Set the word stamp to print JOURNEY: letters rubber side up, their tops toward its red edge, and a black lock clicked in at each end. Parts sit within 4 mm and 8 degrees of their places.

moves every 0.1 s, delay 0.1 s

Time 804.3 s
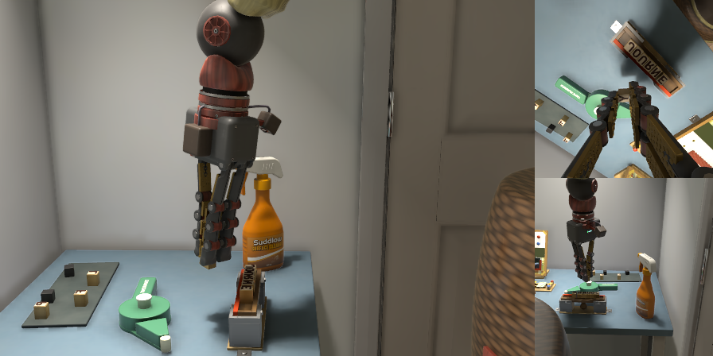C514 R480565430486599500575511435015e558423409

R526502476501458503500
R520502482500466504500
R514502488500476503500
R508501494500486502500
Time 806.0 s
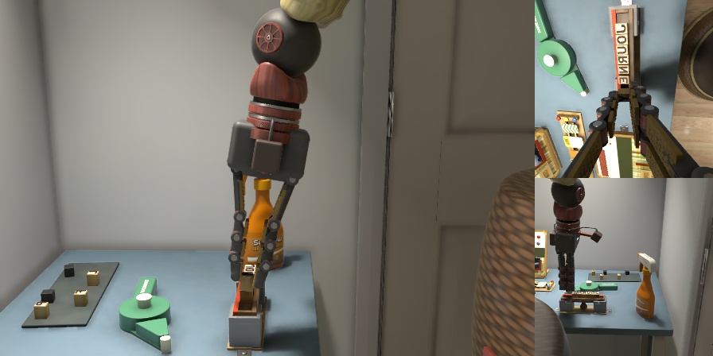C514 R492568420482598492598517495015e570421405

R501507499
R501509499
R500507500
R500504500
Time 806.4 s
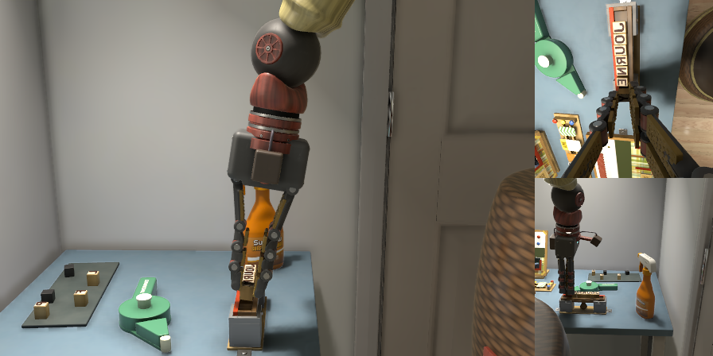C514 R492571419482598492598517495015e568423406

R499502500
R500501500
R501501500
R502501500
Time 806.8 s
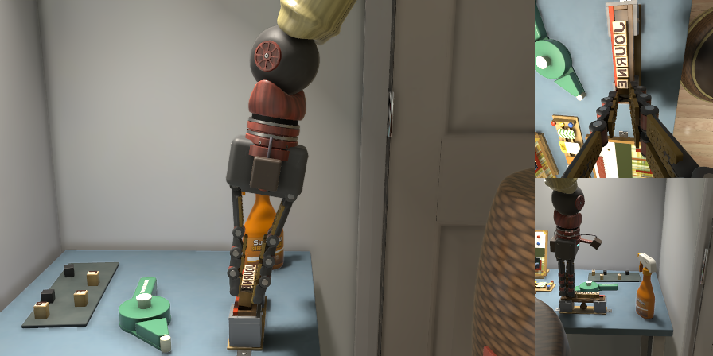C514 R491573420482598492598517495015e567424406

R503500500500500499500
R501500501499500493500
R499501503499500488500
R498503504500499488500
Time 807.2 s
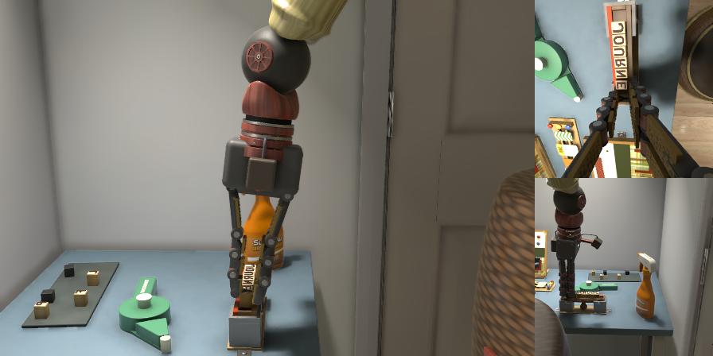C514 R491573420489599491599511495015e564424407

R499503503500500492500
R500501501500500497500
hold
hold
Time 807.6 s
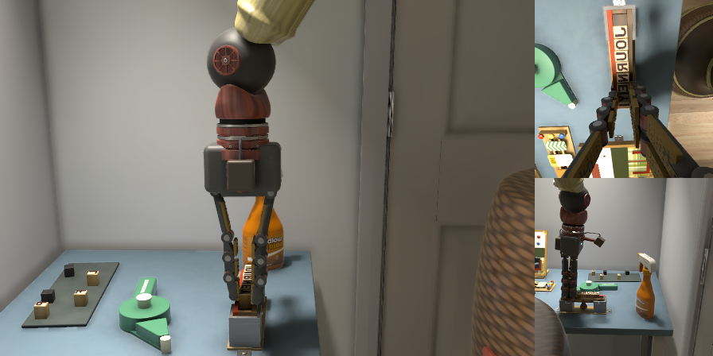C514 R490574421500600491600500496015e556426409

R501501500500500500510
R501501500500500500508
hold
hold
hold
